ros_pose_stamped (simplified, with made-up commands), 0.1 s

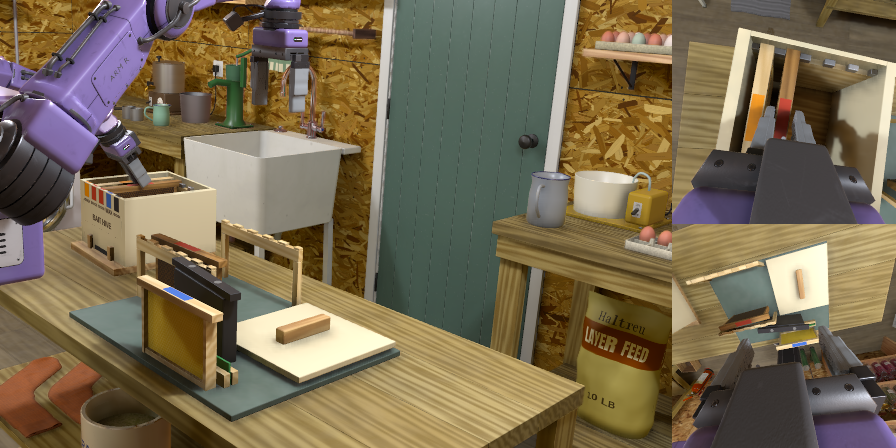R 583 -71 1302, 0 0 -100, 0 -100 0, 94. L 655 549 1037, 54 -2 -84, -3 -100 0, 27. Base. Camera -266 -1157 1464, 65 71 -26, 74 -67 5
right_pose: {position: {x: 0.5830, y: -0.0705, z: 1.3021}, orientation: {x: 1.000, y: 0.000, z: 0.000, w: 0.000}}
right_gripper: {position: 0.0940}
left_pose: {position: {x: 0.6549, y: 0.5490, z: 1.0369}, orientation: {x: 0.959, y: -0.014, z: 0.284, w: 0.005}}
left_gripper: {position: 0.0272}
base: {forward: 0.0000, left: 0.0000, turn_left: 0.000}

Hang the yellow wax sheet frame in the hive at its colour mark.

right_pose: {position: {x: 0.5828, y: -0.0706, z: 1.3022}, orientation: {x: 1.000, y: 0.000, z: 0.000, w: 0.000}}
left_pose: {position: {x: 0.6475, y: 0.5314, z: 1.0701}, orientation: {x: 0.957, y: -0.036, z: 0.286, w: 0.010}}
left_gripper: {position: 0.0393}
